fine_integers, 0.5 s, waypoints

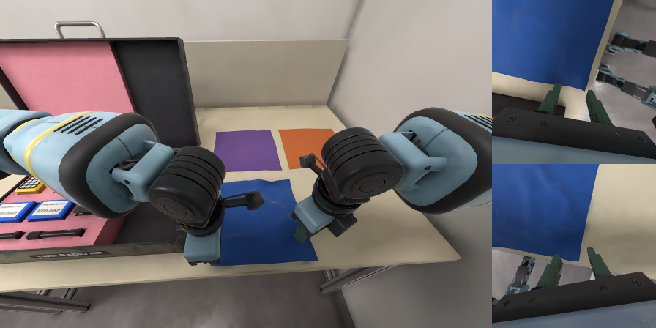R 369 -142 66, 1 1 -100, 48 -88 0, 50. L 343 67 58, 1 0 -100, -100 -6 -1, 48. Base. Head 0 45. Camera 217 0 424, 71 0 -71, 0 -100 0
36930,-14214,6642,-30405,-7707,-118,4980,34269,6653,5785,-22859,21454,-117,4828,0,0,0,-2,7865

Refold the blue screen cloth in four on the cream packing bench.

40971,-14647,8372,-27182,-15759,-106,4980,38761,7413,8399,-22917,21490,-171,4828,12,10,2,-2,7867
